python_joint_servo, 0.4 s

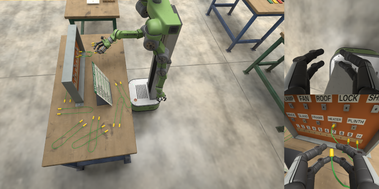R joints -20 -55 72 89 14 -52 103, 525 -37 1028, 83 30 -46, 34 -94 0, 22, tips 18 -19 146, 18 19 147, -18 9 143, -18 -9 143. L joints -17 -40 19 22 0 -21 -153, -148 275 491, -27 11 -96, 96 1 -27, 40, tips 18 28 147, 18 -28 147, -18 -28 147, -18 28 147. Torso joints 749. Base. Camera 340 1074 2112, -14 -48 -87, -99 14 8
right.servo_j([-0.342, -0.952, 1.261, 1.558, 0.248, -0.901, 1.800])
right.gripper.move(0.022)
right.move_thumb(0.018, -0.019, 0.146)
right.move_index(0.018, 0.019, 0.147)
right.move_middle(-0.018, 0.009, 0.143)
right.move_ring(-0.018, -0.009, 0.143)
left.servo_j([-0.297, -0.694, 0.327, 0.379, -0.004, -0.359, -2.670])
left.gripper.move(0.040)
left.move_thumb(0.018, 0.028, 0.147)
left.move_index(0.018, -0.028, 0.147)
left.move_middle(-0.018, -0.028, 0.147)
left.move_ring(-0.018, 0.028, 0.147)
torso.move(0.749)
base.move(0.000, 0.000, 0.000)

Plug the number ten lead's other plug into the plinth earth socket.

right.servo_j([-0.381, -0.783, 1.065, 1.558, -0.339, -0.794, 2.332])
right.move_index(0.018, 0.019, 0.146)
right.move_middle(-0.018, 0.002, 0.140)
right.move_ring(-0.018, -0.002, 0.140)
left.servo_j([-0.298, -0.715, 0.376, 0.344, -0.006, -0.353, -2.670])
left.move_index(0.018, -0.028, 0.146)
left.move_middle(-0.018, -0.028, 0.146)
left.move_ring(-0.018, 0.028, 0.146)
torso.move(0.748)
